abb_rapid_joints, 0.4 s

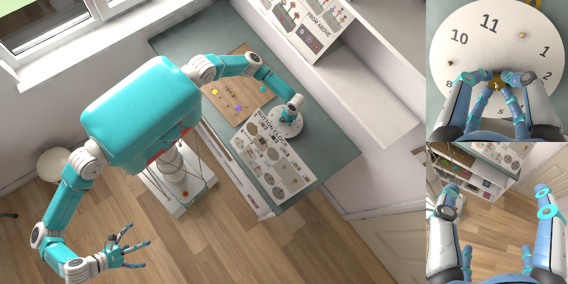R joints 14 64 19 117 -65 93 -113, 356 -338 1234, 18 73 -66, 91 -38 -18, 126, tips 0 -73 123, 72 0 123, 0 72 123, -72 0 123. L joints 5 57 -8 77 -122 80 54, 349 592 861, 0 0 -100, 51 86 0, 20, tips 0 17 123, 17 0 123, 0 -17 123, -17 0 123. Torso joints 593. Base. Camera 521 -137 2346, -22 22 -95, 68 73 1
T_ROB_R: MoveAbsJ [13.7,64.3,19.4,116.5,-65.4,93.3,-113.2], vmax, fine, tool0;
T_ROB_R: g_MoveTo 126.1;
T_ROB_R: Set_thumb [0.0,-72.6,123.2];
T_ROB_R: Set_index [72.4,0.0,123.3];
T_ROB_R: Set_middle [0.0,72.4,123.3];
T_ROB_R: Set_ring [-72.4,0.0,123.3];
T_ROB_L: MoveAbsJ [4.9,56.7,-8.4,76.5,-122.1,80.3,53.7], vmax, fine, tool0;
T_ROB_L: g_MoveTo 20.3;
T_ROB_L: Set_thumb [0.0,16.6,123.2];
T_ROB_L: Set_index [16.7,0.0,123.3];
T_ROB_L: Set_middle [0.0,-17.1,122.9];
T_ROB_L: Set_ring [-16.8,0.0,123.0];
Set_torso [593.0];
Set_base [0.0,0.0,0.0];

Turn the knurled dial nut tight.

T_ROB_R: MoveAbsJ [13.7,64.2,19.4,116.5,-65.4,93.4,-113.2], vmax, fine, tool0;
T_ROB_R: Set_thumb [0.0,-72.5,123.2];
T_ROB_R: Set_middle [0.0,72.3,123.3];
T_ROB_R: Set_ring [-72.3,0.0,123.3];
T_ROB_L: MoveAbsJ [6.0,61.2,-15.2,76.7,-116.8,76.0,6.5], vmax, fine, tool0;
T_ROB_L: g_MoveTo 5.2;
T_ROB_L: Set_thumb [0.0,10.6,120.2];
T_ROB_L: Set_index [7.7,0.0,119.2];
T_ROB_L: Set_middle [0.0,-9.1,119.9];
T_ROB_L: Set_ring [-8.8,0.0,120.0];
Set_base [0.2,0.0,0.0];
